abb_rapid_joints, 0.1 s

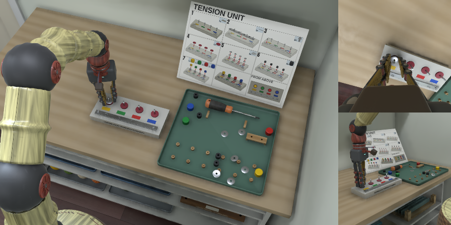R joints -29 16 31 86 0 46 -12, 544 290 54, 0 0 -100, 65 -76 0, 24. Torso joints 141. Camera 35 -401 1153, 44 35 -83, 60 -80 -3
MoveAbsJ [-29.2,16.3,30.9,86.1,0.3,46.4,-11.8], vmax, fine, tool0;
g_MoveTo 24.1;
Set_torso [141.0];

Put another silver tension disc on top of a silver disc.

MoveAbsJ [-29.2,16.2,30.9,86.1,0.3,46.5,-11.9], vmax, fine, tool0;
g_MoveTo 32.2;
